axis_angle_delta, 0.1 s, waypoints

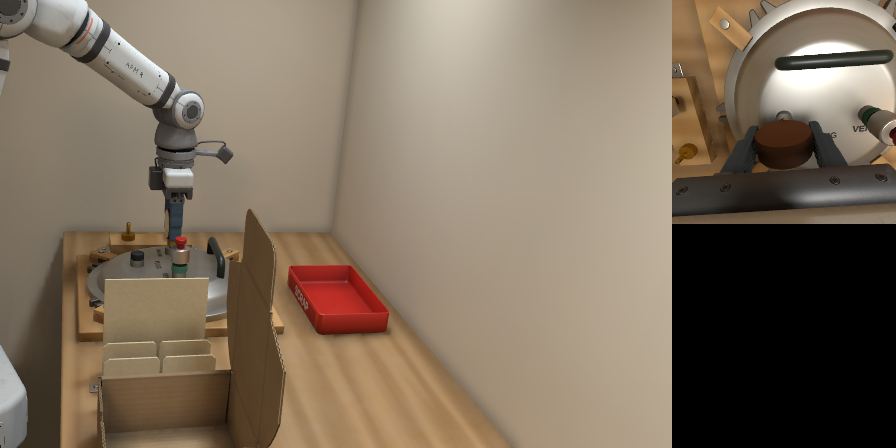R 476 100 110, 1 0 -100, -28 -96 0, 55. Camera -118 -1182 615, 57 76 -31, 82 -57 11

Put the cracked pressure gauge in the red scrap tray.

position: 0.0 0.0 0.6; rotation: -0.07 0.07 1.00 11.3; gripper: 4.5
